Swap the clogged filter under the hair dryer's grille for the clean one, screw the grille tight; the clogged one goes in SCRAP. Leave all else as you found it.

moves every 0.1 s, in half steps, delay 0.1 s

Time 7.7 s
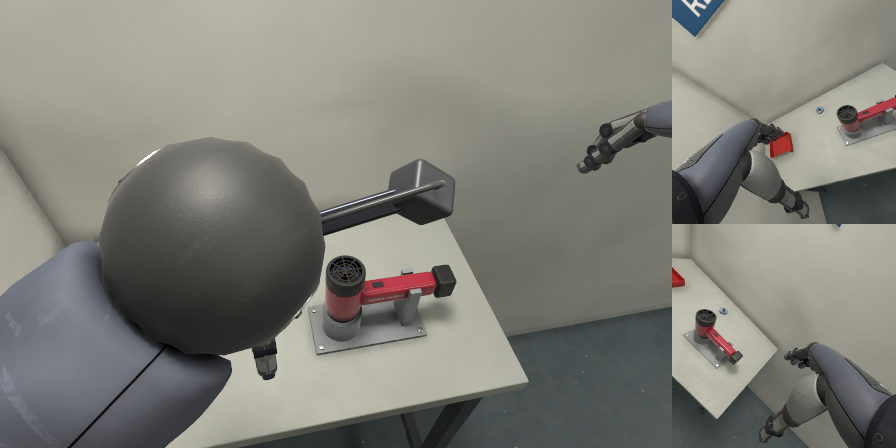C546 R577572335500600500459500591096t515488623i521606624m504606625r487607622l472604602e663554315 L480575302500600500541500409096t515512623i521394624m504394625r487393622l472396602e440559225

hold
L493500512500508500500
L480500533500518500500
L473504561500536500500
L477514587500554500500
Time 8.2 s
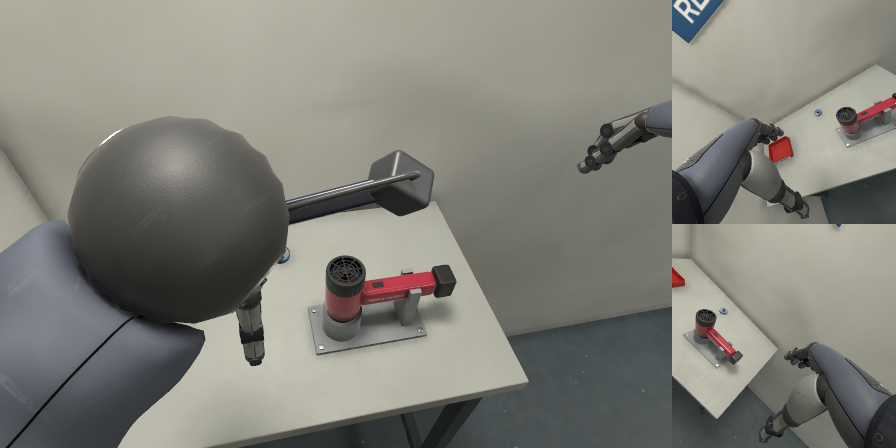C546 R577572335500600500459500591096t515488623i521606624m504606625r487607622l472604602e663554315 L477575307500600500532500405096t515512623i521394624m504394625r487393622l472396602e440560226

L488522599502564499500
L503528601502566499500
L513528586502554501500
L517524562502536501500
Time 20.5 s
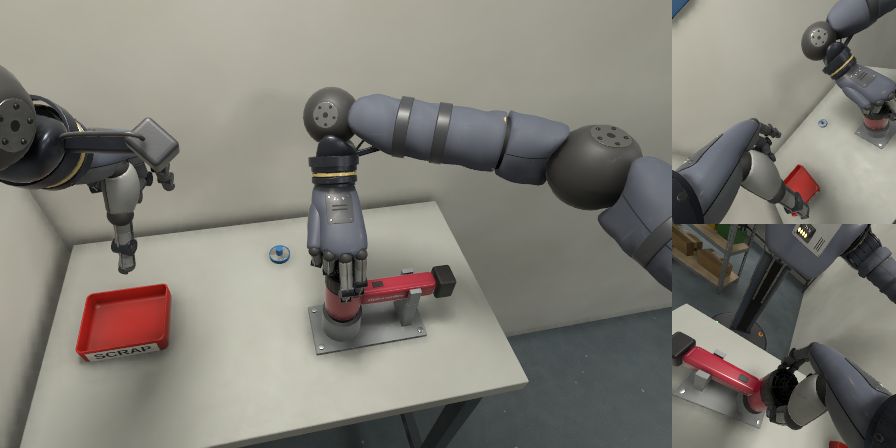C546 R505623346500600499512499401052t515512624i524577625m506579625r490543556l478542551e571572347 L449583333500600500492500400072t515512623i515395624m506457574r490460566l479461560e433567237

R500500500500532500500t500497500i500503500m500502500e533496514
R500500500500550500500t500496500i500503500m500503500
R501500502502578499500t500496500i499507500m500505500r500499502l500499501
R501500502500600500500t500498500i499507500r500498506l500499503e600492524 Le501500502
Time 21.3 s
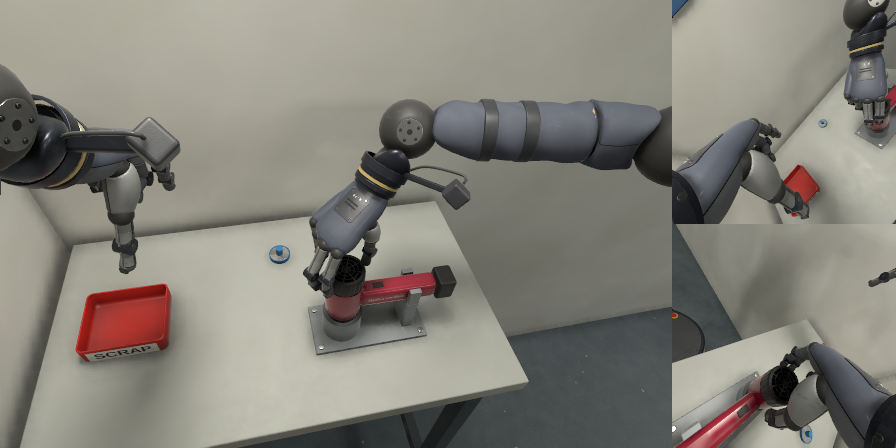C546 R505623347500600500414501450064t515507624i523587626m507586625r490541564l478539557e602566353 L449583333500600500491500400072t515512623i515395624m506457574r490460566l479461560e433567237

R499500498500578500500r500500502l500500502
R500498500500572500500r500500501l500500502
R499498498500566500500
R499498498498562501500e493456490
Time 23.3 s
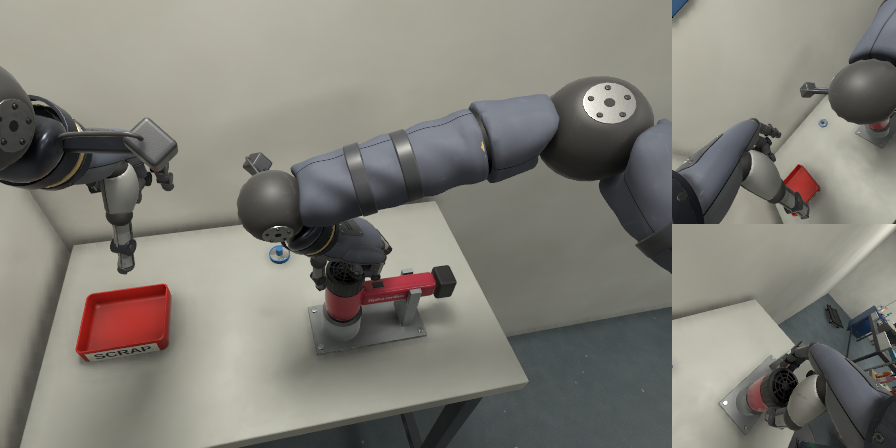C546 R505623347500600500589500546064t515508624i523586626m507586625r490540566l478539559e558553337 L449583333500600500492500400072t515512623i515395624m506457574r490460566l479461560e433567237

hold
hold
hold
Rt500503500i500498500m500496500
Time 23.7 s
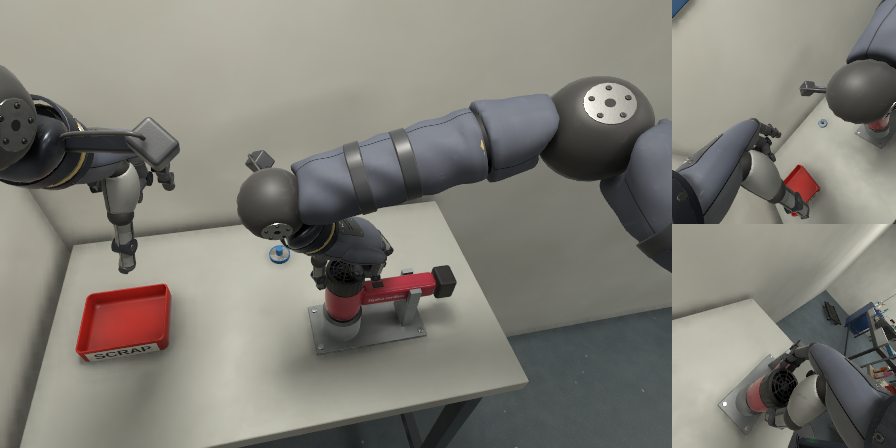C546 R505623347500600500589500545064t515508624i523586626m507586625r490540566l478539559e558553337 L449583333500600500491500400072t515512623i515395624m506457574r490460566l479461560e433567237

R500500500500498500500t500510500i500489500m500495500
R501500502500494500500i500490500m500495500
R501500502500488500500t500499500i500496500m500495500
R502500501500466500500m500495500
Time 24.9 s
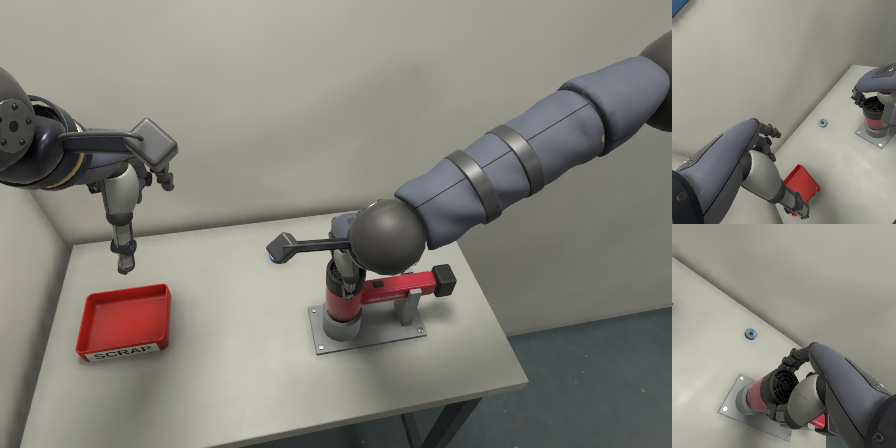C546 R505623347500600500476500597050t516513625i524577625m506578625r490540561l479540555e579544344 L449583333500600500492500400072t515512623i515395624m506457574r490460566l479461560e433567237

R502498501500392500500t499517498i499491499m500493499r500501497l500500498
R502498501500404500500t499513498i499493499m500494499l500501498
R502498501498416501500t499511499i499493499m500495499r500501498l500501498e555498503
R501500502498424501500t499515498i499491499m500493498r500501498
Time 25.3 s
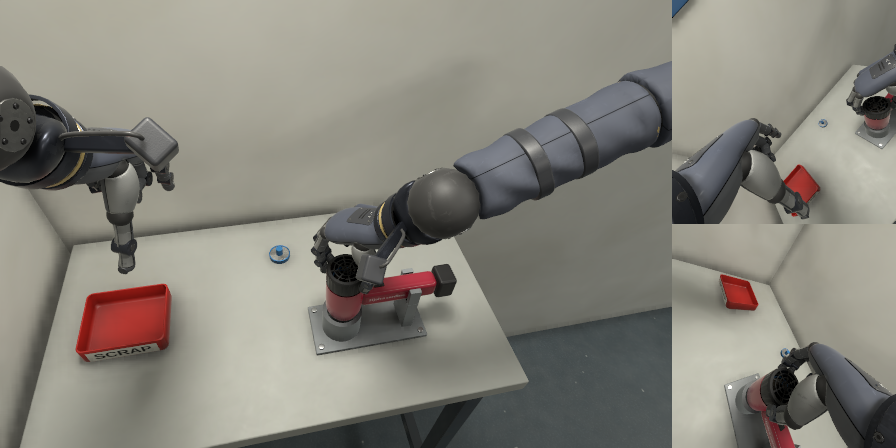C546 R505623346501600500416501555051t516513624i524578626m506579626r490541558l478541552e598546349 L449583333500600500492500400072t515512623i515395624m506457574r490460566l479461560e433567237

R501498502499430502500t500522496i498487498m500489497l500501499
R501498504499436502500t501530494i498484497m500486497r500501499
R499498504500440500500t501531493i498484497m499486496r500502499e519560517
R499498502500438500500e516586520
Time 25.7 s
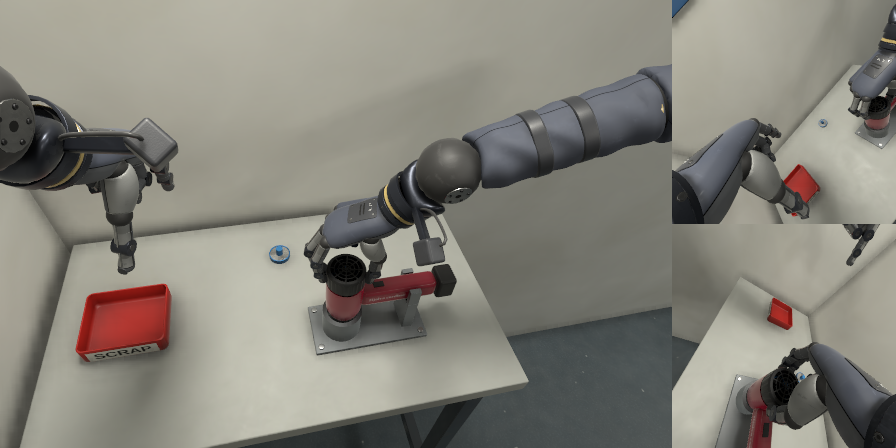C546 R505623346500600501400500507050t515513624i524578626m507579625r490542556l478542551e604548350 L449583333500600500492500400072t515512623i515395624m506457574r490460566l479461560e433567237

R501498502498432501500t501529494
R501498502498426501500
R500498500500418500500
R500498500500406500500t501526495i499486498m501488497
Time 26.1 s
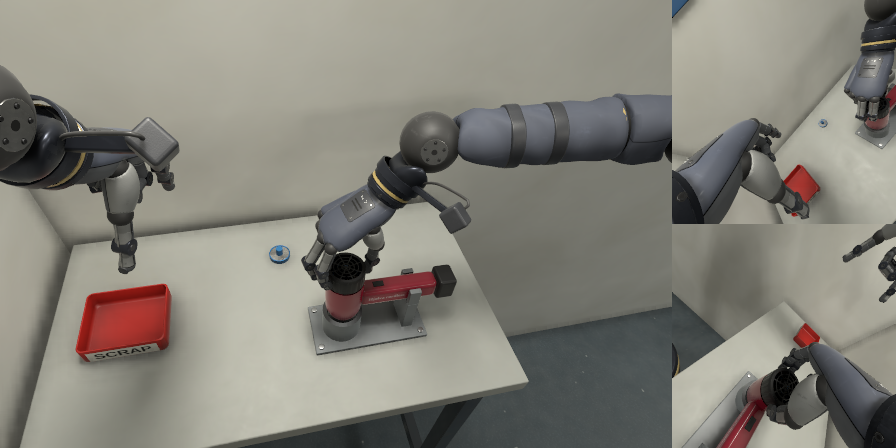C546 R505623347500600500410500457050t515513624i524578625m506579625r490543556l478542551e604564353 L449583333500600500492500400072t515512623i515395624m506457574r490460566l479461560e433567237

R500498500500396500500t500524496i499487498m501489498e413528495
R500498500500390500500t500523496
R500498500502388499500m500490498
R499498498502388499500t500522496i498488498e388500469
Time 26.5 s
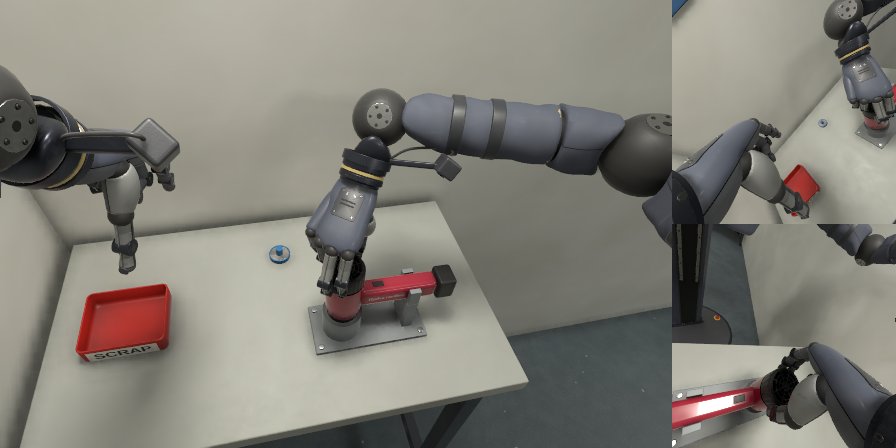C546 R505623347499600499474499403051t515513625i524578625m507579625r490543556l478542551e583572351 L449583333500600500492500400072t515512623i515395624m506457574r490460566l479461560e433567238

R499498498501414498500
R499498498501456498500
R500498500t501523496i499487498m499489497
Rt501525496
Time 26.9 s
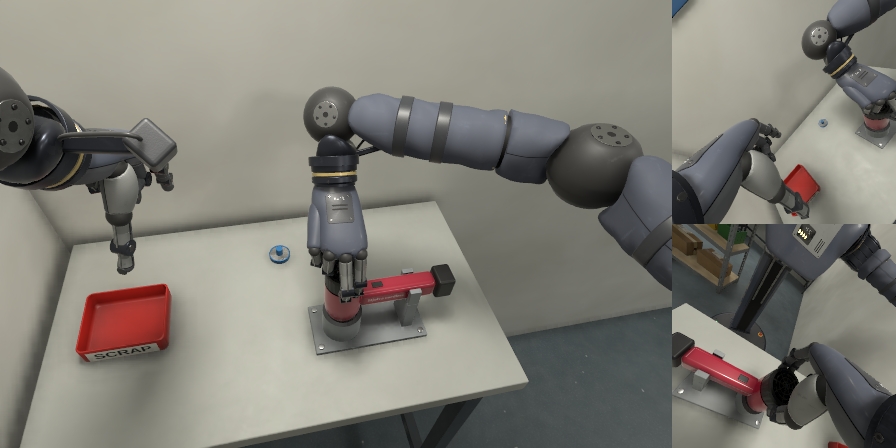C546 R505623346500600499513499401051t515513624i524578625m506579625r490543556l478542551e572572347 L449583333500600500492500400072t515512623i515395624m506457574r490460566l479461560e433567237

Rt501525495i499486498m500488497
hold
hold
hold
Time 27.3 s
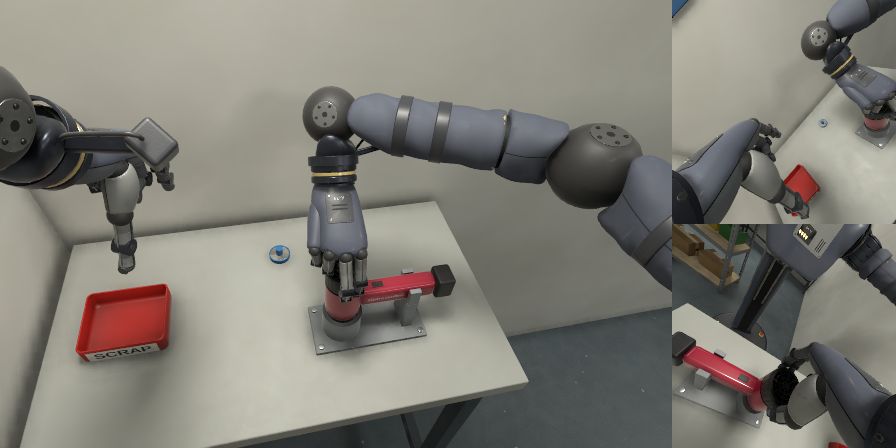C546 R505623346500600500513500401050t515513624i524578626m507579625r490543556l478542551e571572347 L449583333500600500492500400072t515512623i515395624m506457574r490460566l479461560e433567237

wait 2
R500498500500502500500t501522497i498488498m500490498
R500498500500504500500t500510499i499495499m500495499
R500498500500508500500t500499500i500501500m500501500
R500498500500516500500t500498500i500502500m500502500
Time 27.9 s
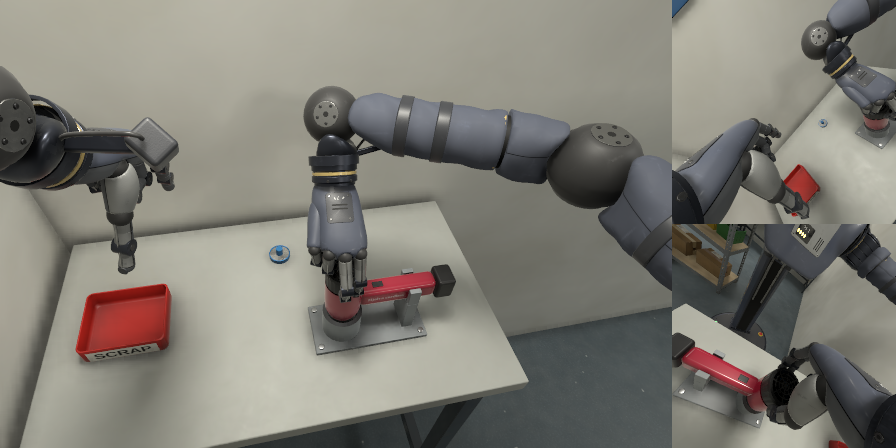C546 R505623346500600499511499401052t515512625i524578626m507579625r490543556l478542551e572572347 L449583333500600500492500400072t515512623i515395624m506457574r490460566l479461560e433567237

R500498500500532500500t500497500i500503500m500503500
R500500500502550499500t500497500i500503500m500503500e553498518
R502500499502576499500t500496500i500507500m500506500r500499502l500499501
R502500501500600500500i499506500m500504500r500498506l501498505e602490523 Le500498500
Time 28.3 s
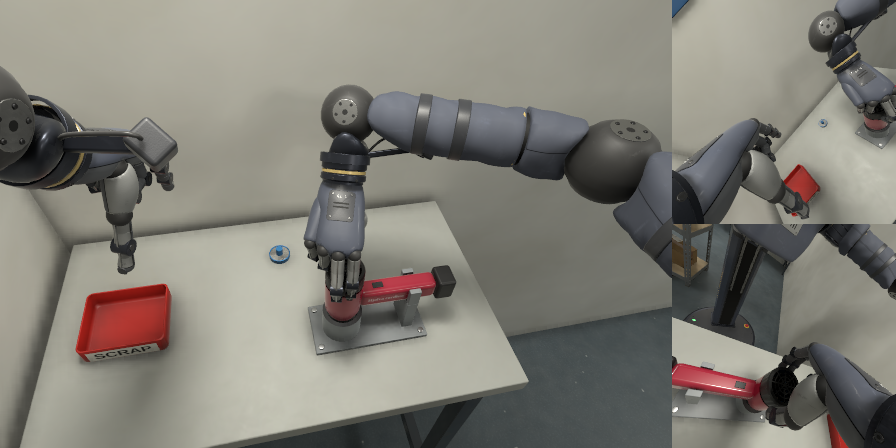C546 R505623346501600501474501404061t515508625i525583626m507584625r490543556l478542551e582572351 L449583333500600500492500400072t515512623i515395624m506457574r490460566l479461560e433567237

R502500501499610502500t500499500i499503500m499502500r500498504l500499503
R500498500499610502500r500497504l501498505e598472510
R499498498499598502500i500499500r500498504l500499504e575456502
R499500498501586502500e553440496
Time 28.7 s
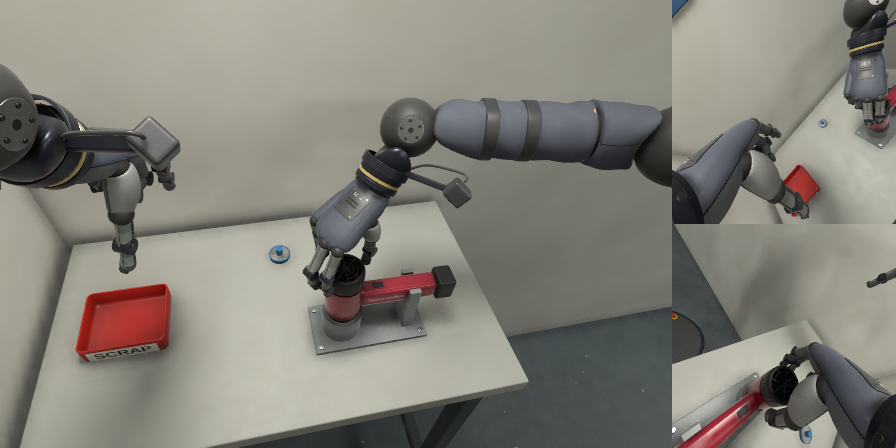C546 R505623347500600500413500450064t515507625i524586626m506586625r490539562l479539557e602566353 L449583333500600500491500400072t515512623i515395624m506457574r490460566l479461560e433567237

R500500500500578500500l500500502
R500498500500572500500r500500502l501500502
R500500500500566500500e496432485
R499500498498564501500r500501501e490444486
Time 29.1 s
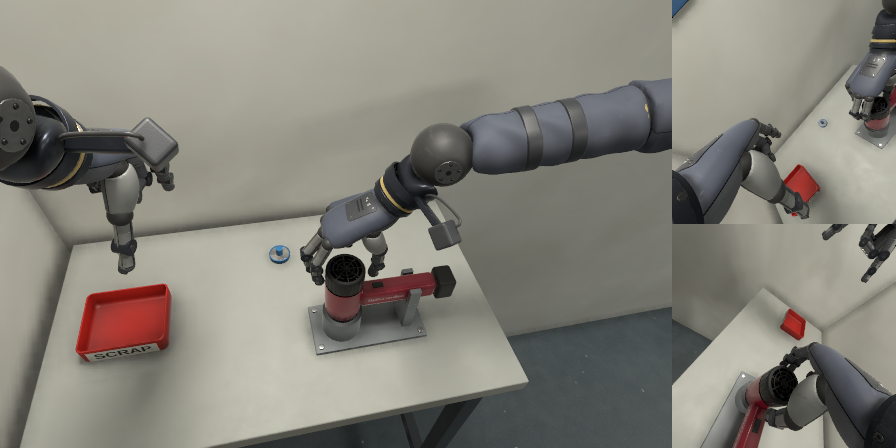C546 R505623347500600500400500495064t515507625i524586626m506586626r490539565l479539559e606556352 L449583333500600500492500400072t515512623i515395624m506457574r490460566l479461560e433566237

R499500498498566501500e490482494
R500500500500572500500e488512503
R501500502500576500500
R499498502500586500500
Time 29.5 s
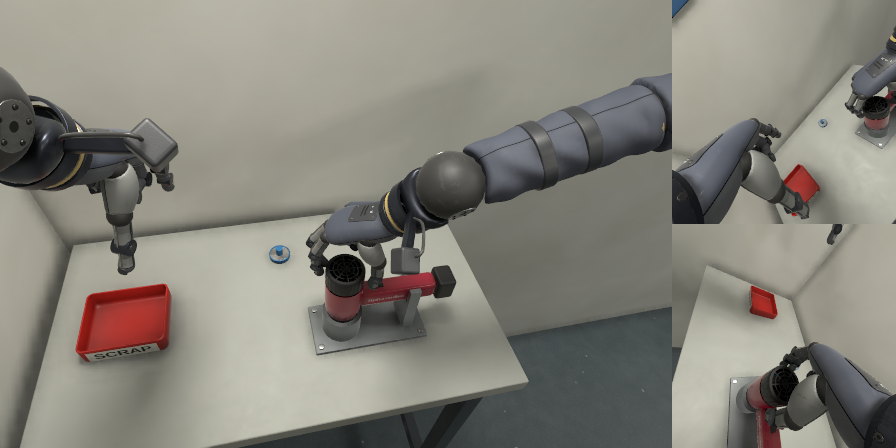C546 R505623346500600500410500544064t515507625i524586626m506586626r491540566l479539560e604551350 L449583333500600500492500400072t515512623i515395624m506457574r490460566l479461560e433567237

R498498501500600500500
R498498499500610500500e409490486
R500500500502612499500
R501500502501612498500e399496474
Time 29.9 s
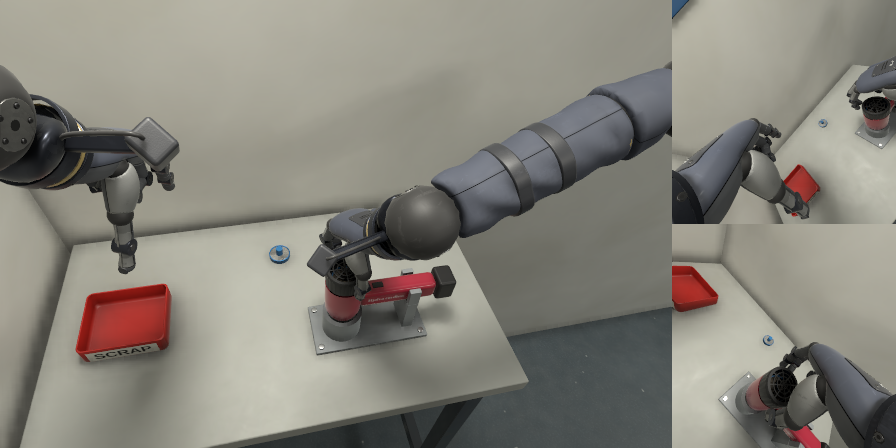C546 R505623347499600500472500596064t515507625i524586626m506586626r491540566l479539560e585550348 L449583333500600500492500400072t515512623i515395624m506457574r490460566l479461560e433567237

R500500500499612498500
R499500498499612498500
R501502498499612498500e422526472
R501502498498612499500e431514467
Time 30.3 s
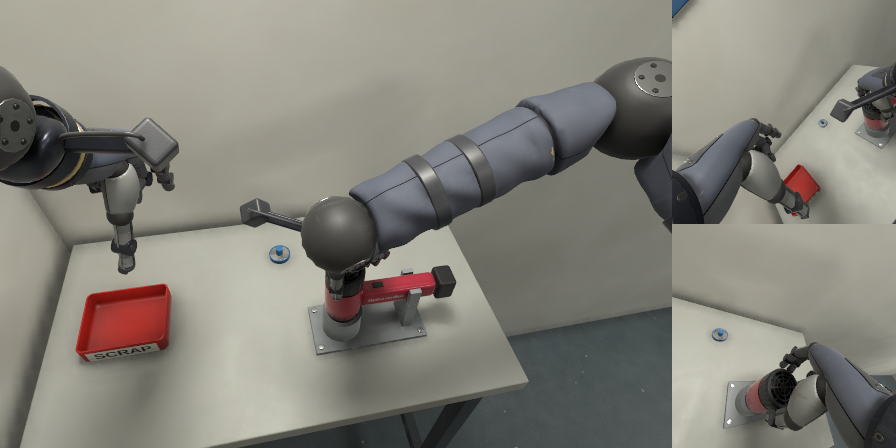C546 R505623347500600500543500591064t515507625i524586626m506586626r491540566l479539560e571552344 L449583333500600500492500400072t515512623i515395624m506457574r490460566l479461560e433567237

R501500498500610500500e438504465
R499498498500578500500
R500498500500534500500e485500490
hold
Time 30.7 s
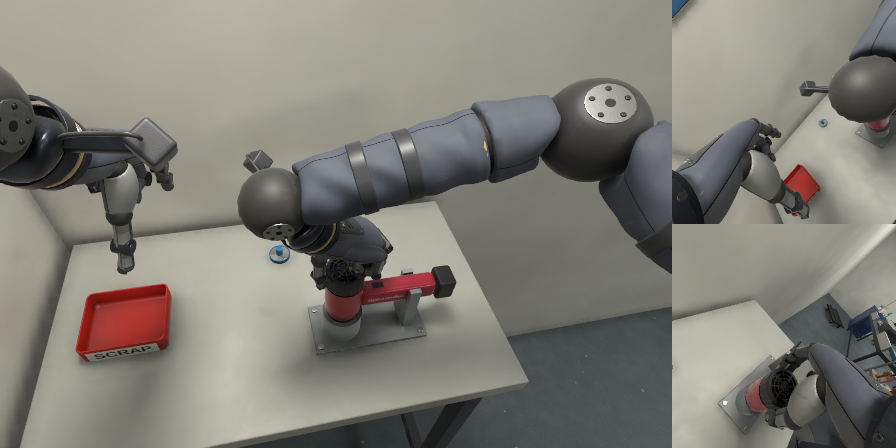C546 R505623346500600500589500545064t515507625i524586626m506586626r491540566l479539560e558554337 L449583333500600500492500400072t515512623i515395624m506457574r490460566l479461560e433567237

hold
hold
hold
Rm500499500 Lt500499500i500502501
Rt500509500i500492500m500491500 Lt500491502i500515502
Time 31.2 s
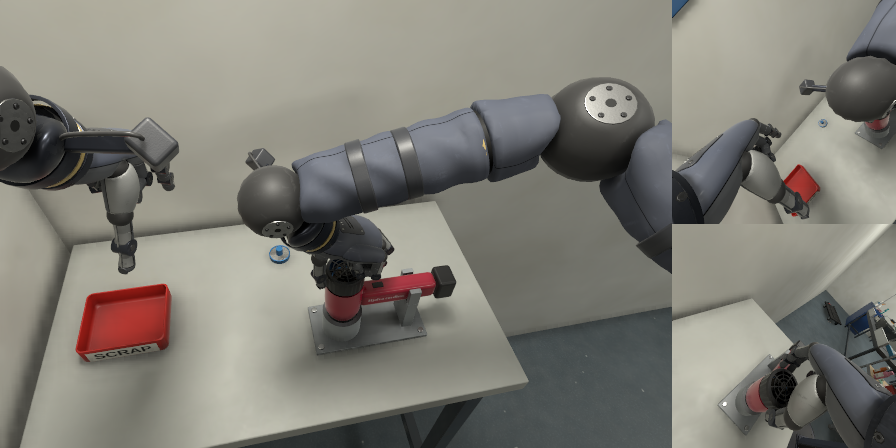C546 R505623347500600500589500545064t515507625i524586626m506586626r491540566l479539560e558554337 L449583333500600500491500400072t515512623i515395624m506457574r490460566l479461560e433567237

R500500500500498500500t500505500i500498500m500498500 Lt500488501i500517501
R500500500500494500500t501519498i499492499m500491498r500500498l500500498 Lt500485501i500513500
R502500499500488500500t502534493i499486498m500486496r500500497l500500497 Lt500489500i500503500
R502500501500466500500t504544486i498480496m500480494 Lt500495500i500506500
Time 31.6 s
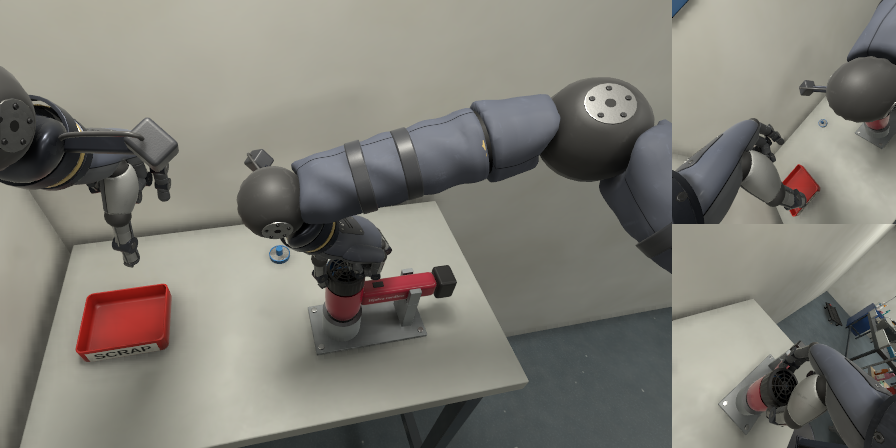C546 R505623347500600500588500548052t516514624i523580625m506581625r491540565l479539559e559553338 L449583333500600500492500400049t515498625i515412625m506457574r490460566l479461560e433567237

R502500501500440500500r500500497l501500497 Lt500486500i501517499m500500497r500500497l500500498
R502498501500414500500t503545484i498477495m500476493r500500497e542468515 Lt500495500i500504500m500500499r500500499l500500499
R503498503500398500500t502541487i499478496m500478494l501501498 Lt500501500i500494500m500500501r500500501
R503500503500390500500t501536489i499481497m500481495r499500497l500500498e571468524 Ll500500501
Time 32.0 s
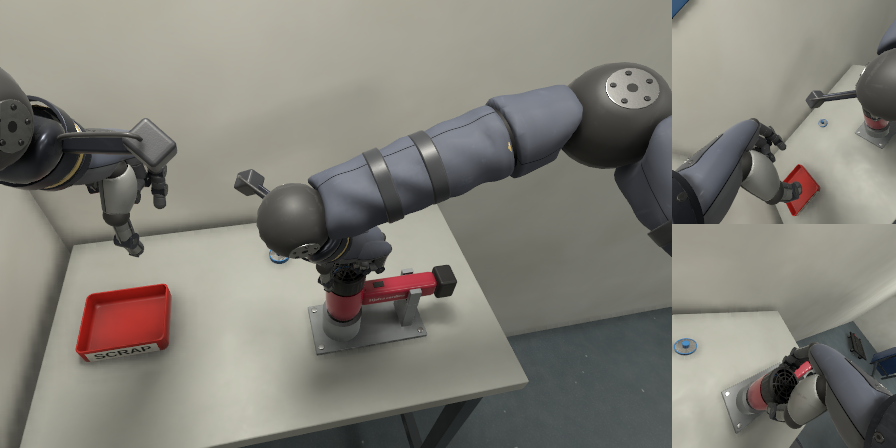C546 R505623346500600500563501578050t516516624i523580625m506580625r491540561l479539556e564550340 L449583333500600500492500400033t515488625i516423625m506457573r490460564l478461559e433567237

R502500501500388500500t501530493i499485498m499485497l500500498 Lr500500501
R502500501502388499500t500524495i498490499m499488498r500501497l500500498
R501500502502388501500t500518497i499492499m500491498r500501498l500501498e595496528
R501500502501388502500t500515498i499494500m500492499
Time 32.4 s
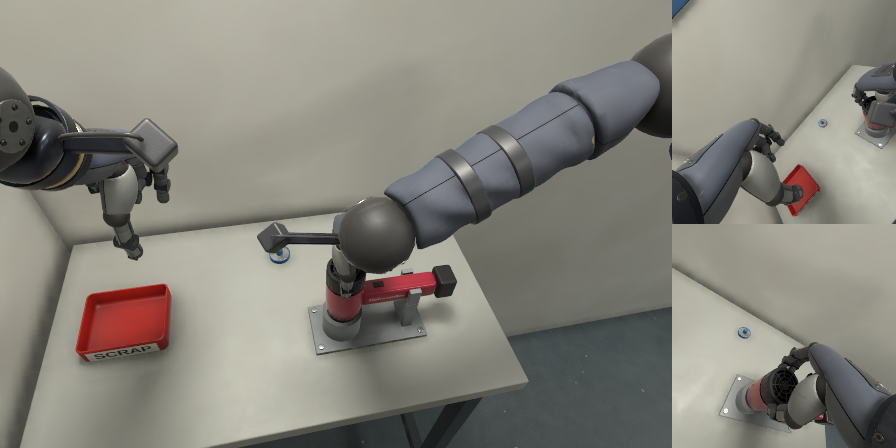C546 R505623347500600499487501599050t516514625i524579625m506580625r490540558l479540553e580545345 L449583333500600500491500400043t515493625i515413625m506457575r490460566l478461560e433567237

R502500499500390500500t500514498r499501499l500501499e595508519
R502500499500400500500t500520497i499492499m500490498l500501499
R500500500501412502500t500527495i499487498m500486497r500502499e555500503
R500500500501422502500t501532493i499485498m500484496
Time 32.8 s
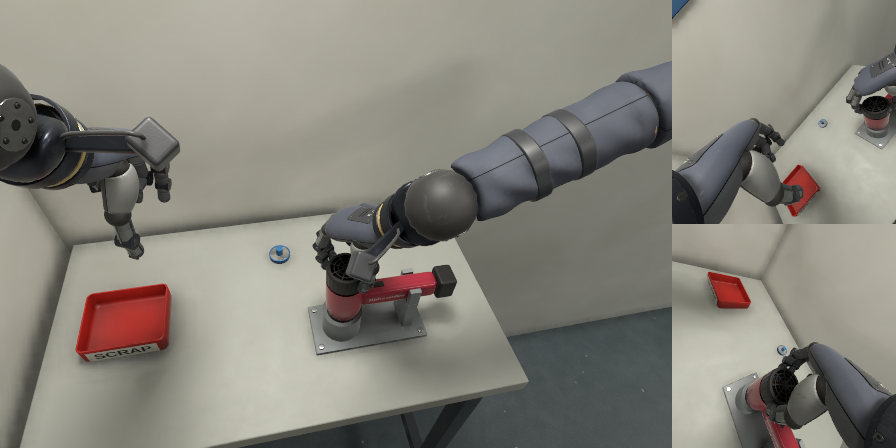C546 R505623346501600500417501555051t516514624i524579626m506580625r490541557l478541552e601546349 L449583333500600500491500400043t515493625i515413625m506457575r490460566l478461560e433567237

R500500500500428500500i499486498
R501500502500434500500t501531493m500485496
R499500502499436502500t500529493i498487498e518552514
R501500502499434502500t500528494m500486497
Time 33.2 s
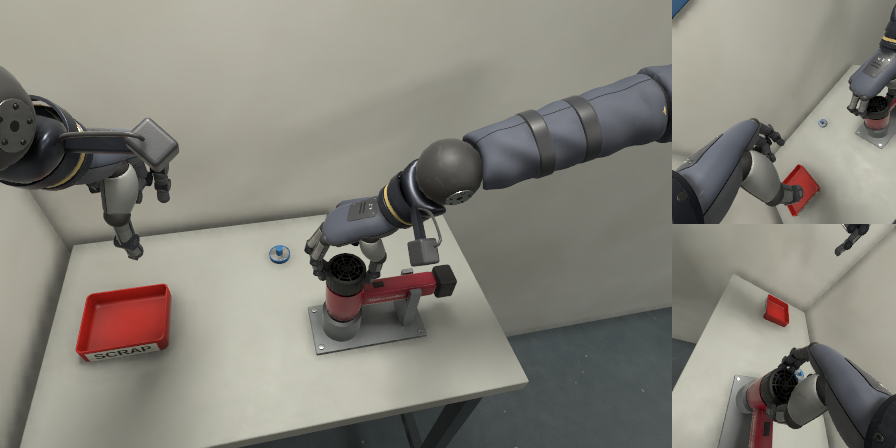C546 R505622346501600500400501507050t516514624i524579625m506579625r490543556l478541551e605552351 L449583333500600500492500400043t515493625i515413625m506457575r490460566l478461560e433567237

R500500500500428500500
R500500500502426499500t500526495i499488498m500487497
R500500500500416500500t500525495i499489498
R500500500500404500500m500488497
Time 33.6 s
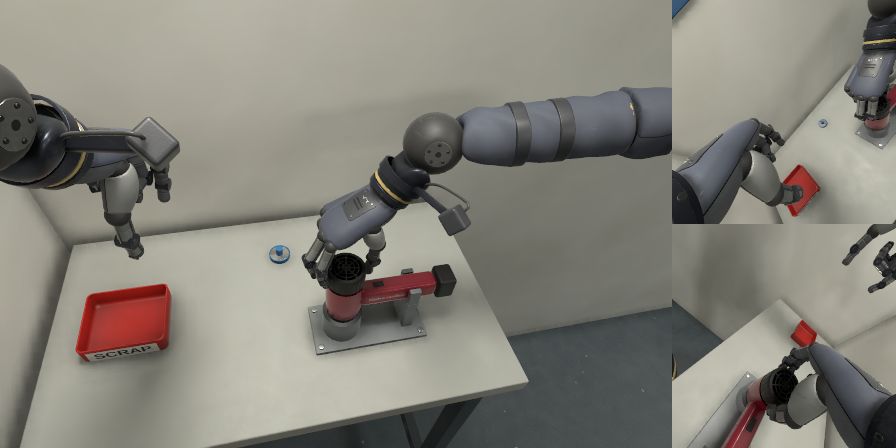C546 R505622346500600500410500457050t516514624i524579625m506580625r490543556l478541551e602565353 L449583333500600500492500400043t515493625i515413625m506457575r490460566l478461560e433567237

R500500500500394500500t500524495e413532495
R499500498502390499500
R499498498502388499500
R500498500502388499500t500526495m500487497e386504470
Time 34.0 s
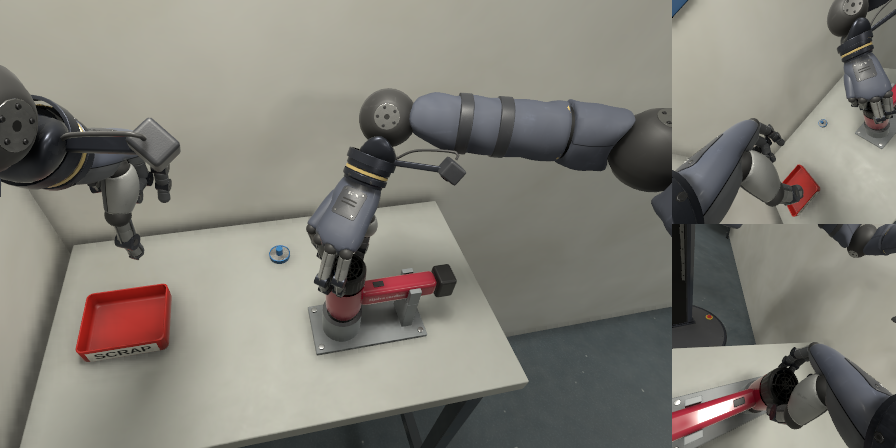C546 R505622346499600500456500410051t516514624i524579625m506580625r490543556l478541551e588570352 L449583333500600500492500400043t515493625i515413625m506457575r490460566l478461560e433567237

R500496500499416498500
R499492498501460498500
R500490500
R502484501
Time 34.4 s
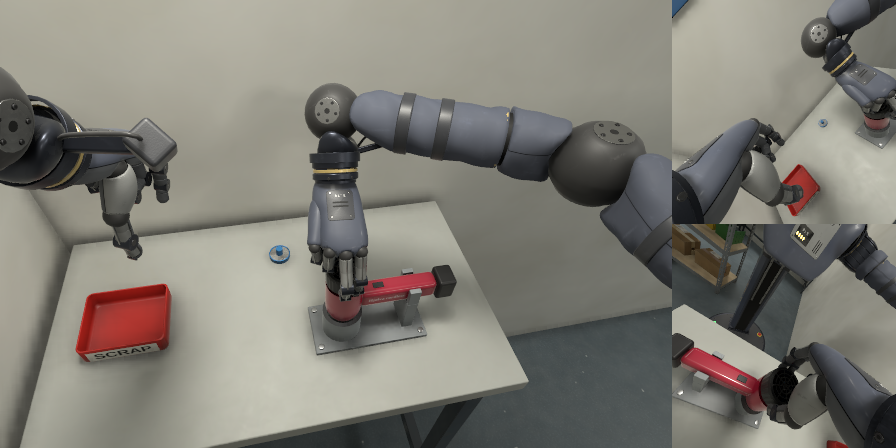C546 R505621346499600499513499401050t515514624i524579625m507580625r490543556l478541551e572571347 L449583333500600500492500400043t515493625i515413625m506457575r490460566l478461560e433567237

R502486499
R500492500
hold
R500500500
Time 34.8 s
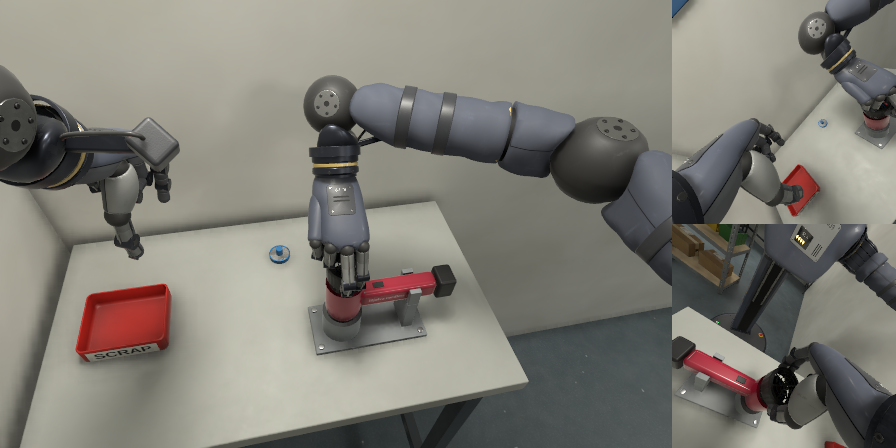C546 R505619346500600500513500401050t515514624i524579625m507580625r490543556l478541551e572570347 L449583333500600500492500400043t515493625i515413625m506457575r490460566l478461560e433567237

hold
R502488499 L516506504500502500500
R502470499500502500500 L536514511500506500500
R519458509500512500500e525472510 L562526520500514500500
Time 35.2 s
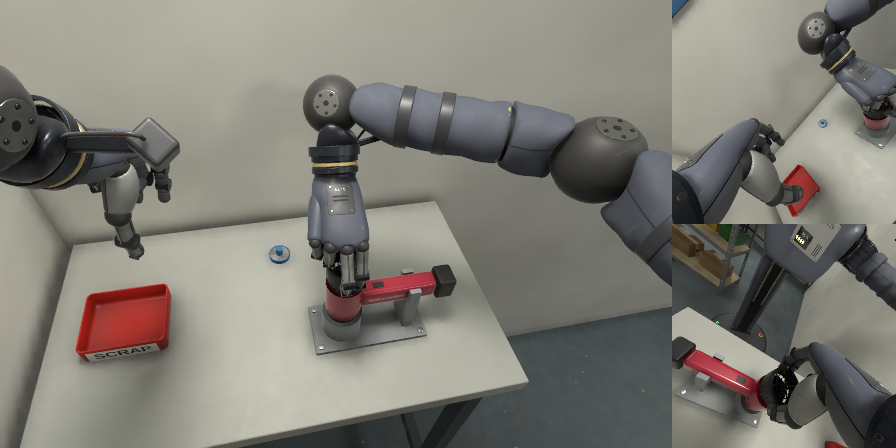C546 R505618346500600500513500401050t515514624i524579625m507580625r490543556l478541551e572569347 L451584333500600500491500400043t515493625i515413625m506457575r490460566l478461560e433567239

R546460524500524500500t502526495m499487497 L587536528500522500500
R571470538500534500500 L600544532500526500500
R585480543498540501500 L607546534500530500500
R587486542498542501500e613494518 L605548533500530500500
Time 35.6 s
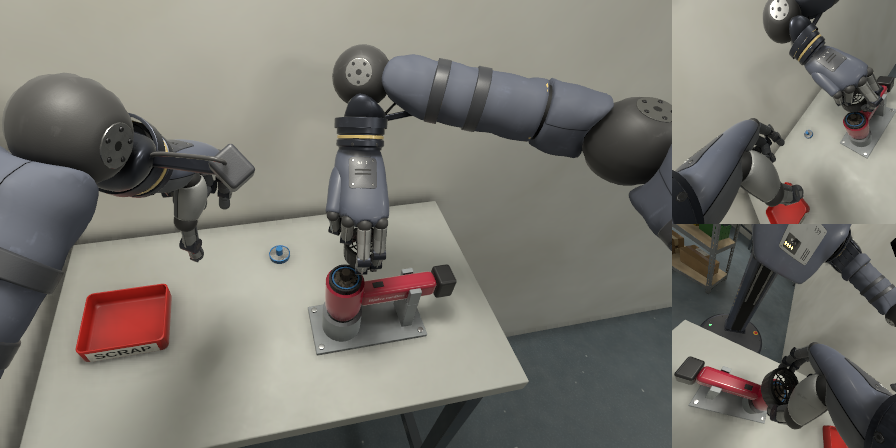C546 R516610352500600500494500400050t515514624i524579625m506580625r490543556l478541551e590565352 L469591339500600500474500403043t515493625i515413625m506457575r490460566l478461560e437572248

R585490543500542500500e610494509 L600548532500528500500
R582494540500540500500e606494500 L595550529500528500500
R577498539500538500500 L593554528500528500500
R563498532500530500500 L575550525500522500500
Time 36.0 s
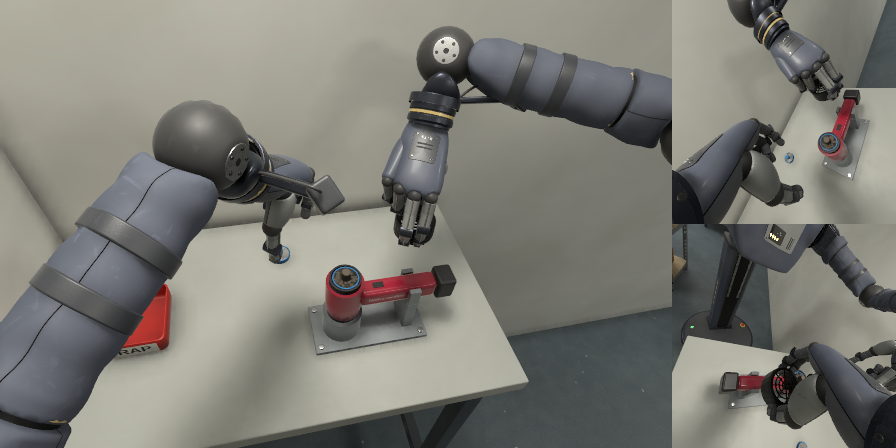C546 R534608361499600500464500407050t515514624i524579625m506580625r490543556l478541551e612564353 L491602346500600500454500411044t515493625i515413625m506457575r490460566l478461560e445577259

R546498524499518498500 L550542517502512499500
R527500513499508498500 L525528508502506499500
L508512500
hold
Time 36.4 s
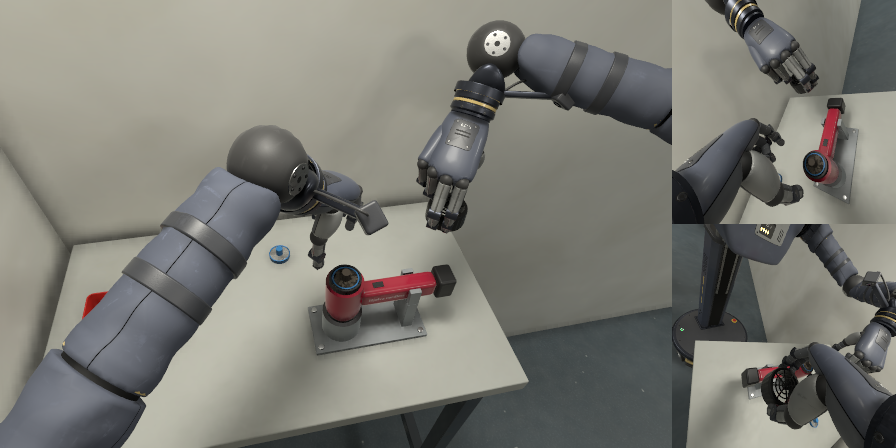C546 R543608365500600500453500412050t515514624i524579625m506580625r490543556l478541551e619565352 L501610349500600500446500416044t515493625i515413625m506457575r490460566l478461560e449581263

hold
L502500499i500502500
L507508496t500492500i500510500
L512520492t500489500i500513500
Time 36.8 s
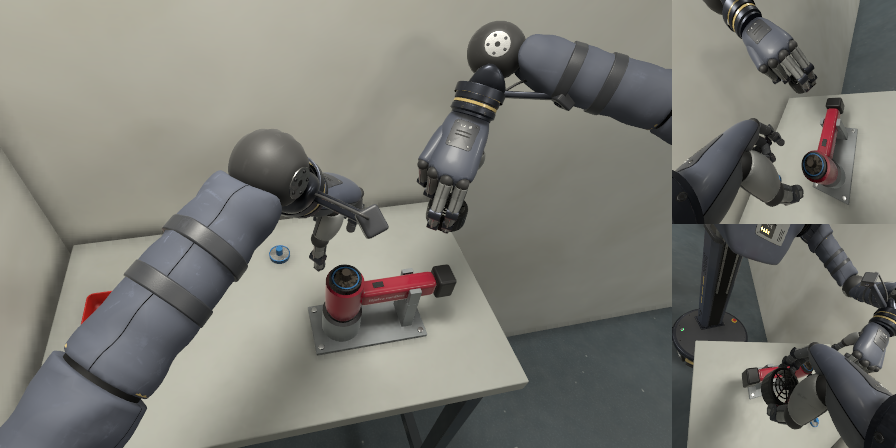C546 R542608365500600500453500412050t515514624i524579625m506580625r490543556l478541551e618565352 L501610349500600500446500416043t515493625i515413625m506457575r490460566l478461560e449581263

L518532489i500512500
L520538488t500491500i500512500
L512534492499498498500t500491500i500512500
L505526496t500491500i500512500
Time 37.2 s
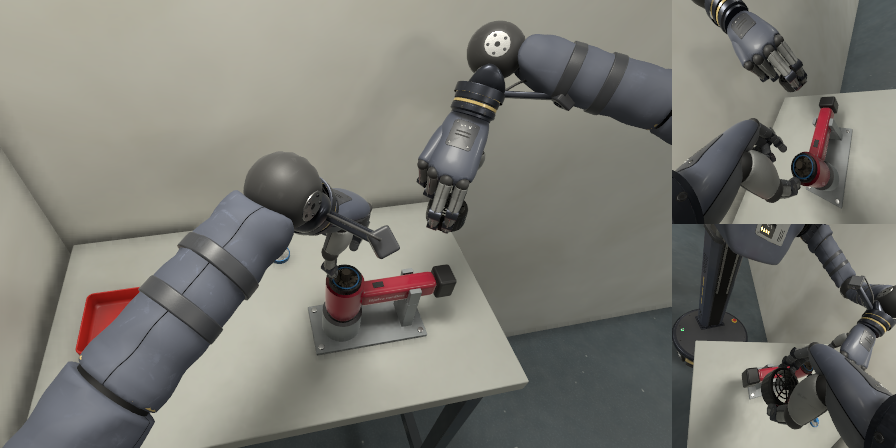C546 R542608365500600500453500412050t515514624i524579625m506580625r490543556l478541551e618565352 L505617347500600500446500416023t515481625i515430625m506457575r490460566l478461560e448586262

L501522498500500500500t500489500i501511500
L502518499t500488500i500506500
L500510500t500496499i500502499
Lt500494498i501507498m500500499r500500499l501500499
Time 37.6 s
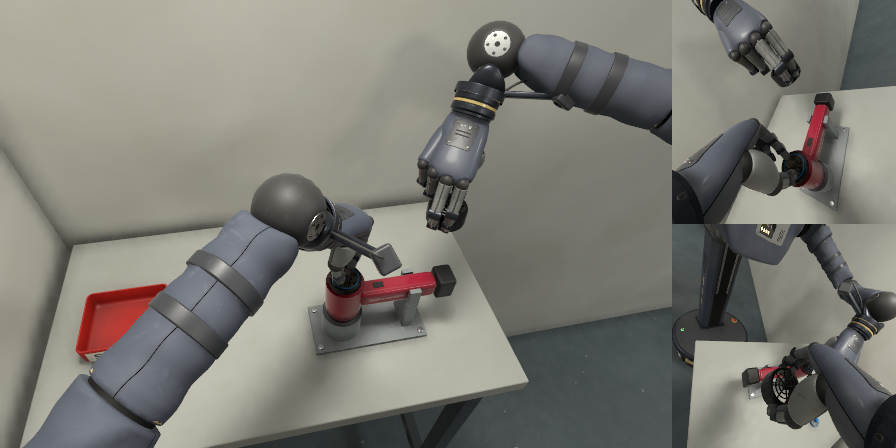C546 R542608365500600500453500412050t515514624i524579625m506580625r490543556l478541551e618565352 L505621347500600500447500415006t515470625i516441626m506457575r490460566l478461560e449587261

Lt501489496i502513496m500500497r500500497l501500497
Lt502484495i503518494
Li503516494m500500497r500500497l501500497
Lt502484495m500500497r500500497l501499497
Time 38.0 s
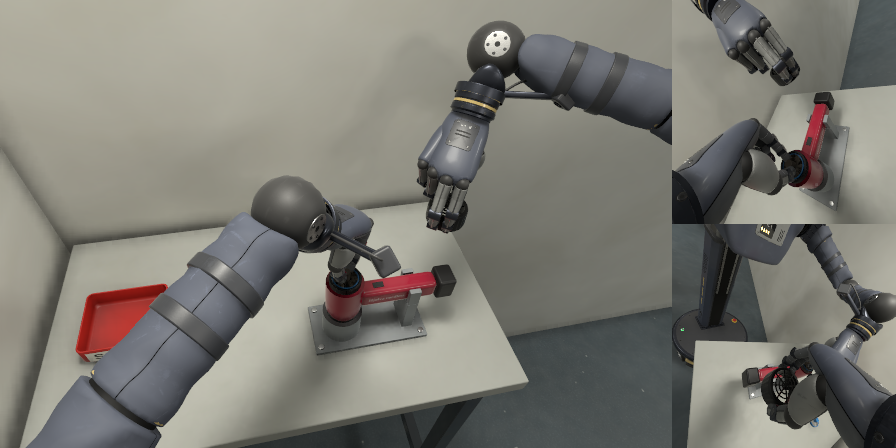C546 R542608365500600500453500412050t515514624i524579625m506580625r490543556l478541551e618565352 L505622347500600500447500415001t515467624i516445625m506457572r490460564l479461557e449588261

Lm500500497
Lm500500497r500500497l500500498
L500496500m500500497r500500497l500500498
L500484500e499484502
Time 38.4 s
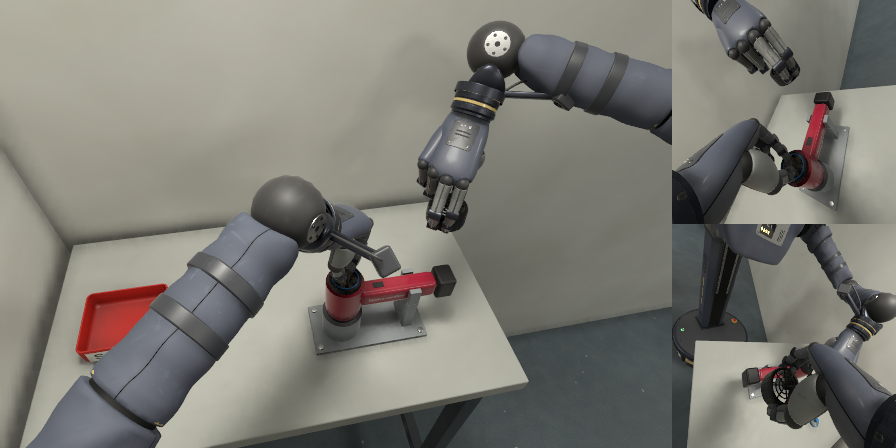C546 R542608365500600500453500412050t515514624i524579625m506580625r490543556l478541551e618565352 L505622347500600500447500415001t515467624i518445625m506457568r491460560l479461554e449588261

L496468499m500500497r499499497l500499498
L477456498500494500500
L449454497500490500500m500500497
L418470496500484500500
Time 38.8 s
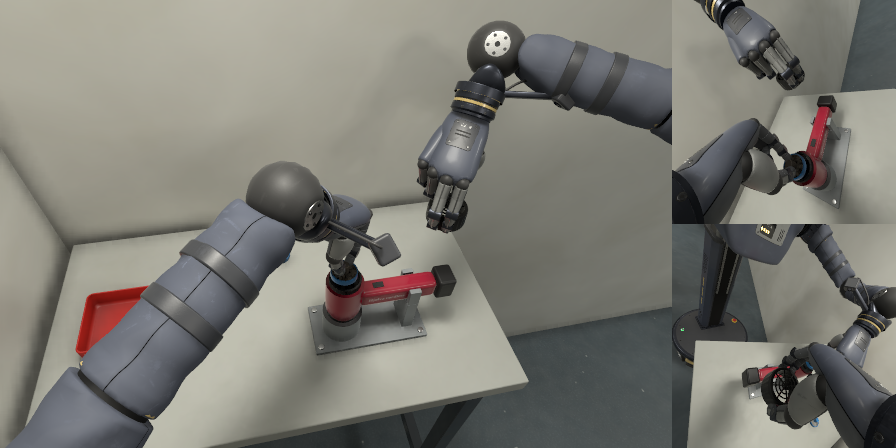C546 R542608365500600500453500412050t515514624i524579625m506580625r490543556l478541551e618565352 L502615347500600500449500414001t515467624i518445625m506456565r490459557l479460552e446583260

R499498498 L395492496500478500500m500499498r500498499l500499499
L385510497500474500500
L385518497500474500500
L389522496500476500500e477504461
